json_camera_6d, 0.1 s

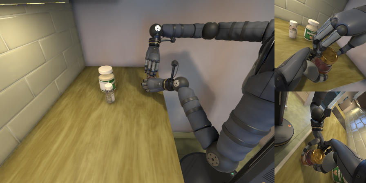R 87 -114 756, -15 78 60, -1 61 -79, 54, tips 15 13 124, 21 82 125, 4 81 125, -13 75 122, -27 77 109. L 86 -57 794, -5 -6 100, 100 -2 5, 64, tips 15 -8 124, 21 -86 125, 4 -87 125, -12 -86 122, -28 -84 109. Camera 450, 1 -82 -57
{"right": {"position": [0.087, -0.114, 0.756], "rotation": [0.988, 0.126, 0.086, -0.009, 0.607, -0.794], "gripper": 0.054, "thumb": [0.015, 0.013, 0.124], "index": [0.021, 0.082, 0.125], "middle": [0.004, 0.081, 0.125], "ring": [-0.013, 0.075, 0.122], "little": [-0.027, 0.077, 0.109]}, "left": {"position": [0.086, -0.057, 0.794], "rotation": [-0.021, -0.998, -0.065, 0.999, -0.024, 0.047], "gripper": 0.064, "thumb": [0.015, -0.008, 0.124], "index": [0.021, -0.086, 0.125], "middle": [0.004, -0.087, 0.125], "ring": [-0.012, -0.086, 0.122], "little": [-0.028, -0.084, 0.109]}}

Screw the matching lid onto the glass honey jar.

{"right": {"position": [0.084, -0.114, 0.757], "rotation": [0.995, 0.086, 0.055, -0.007, 0.598, -0.801], "gripper": 0.039, "thumb": [0.015, 0.028, 0.122], "index": [0.020, 0.073, 0.124], "middle": [0.005, 0.075, 0.124], "ring": [-0.013, 0.075, 0.122], "little": [-0.027, 0.077, 0.109]}, "left": {"position": [0.086, -0.057, 0.793], "rotation": [-0.022, -0.998, -0.066, 0.999, -0.025, 0.046], "gripper": 0.049, "thumb": [0.014, -0.022, 0.123], "index": [0.021, -0.079, 0.125], "middle": [0.004, -0.084, 0.125], "ring": [-0.013, -0.083, 0.122], "little": [-0.028, -0.084, 0.109]}}
